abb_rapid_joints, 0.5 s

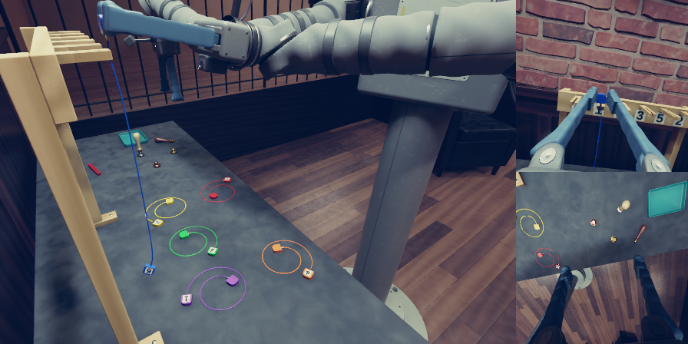R joints 80 11 76 91 50 134 49, 364 -664 240, 0 0 -100, -33 -95 0, 124. L joints 90 -7 -96 75 9 -81 125, 712 -222 469, 94 -27 21, -27 -96 0, 19. Camera 893 152 484, -66 -56 -50, -64 76 0
T_ROB_R: MoveAbsJ [80.1,11.1,75.9,91.5,49.8,134.4,49.1], vmax, fine, tool0;
T_ROB_R: g_MoveTo 124.0;
T_ROB_L: MoveAbsJ [90.0,-6.6,-96.4,75.4,8.8,-80.6,124.8], vmax, fine, tool0;
T_ROB_L: g_MoveTo 18.8;

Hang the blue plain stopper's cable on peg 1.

T_ROB_L: MoveAbsJ [90.9,-8.9,-98.0,68.9,7.8,-75.6,125.5], vmax, fine, tool0;
T_ROB_L: g_MoveTo 13.2;
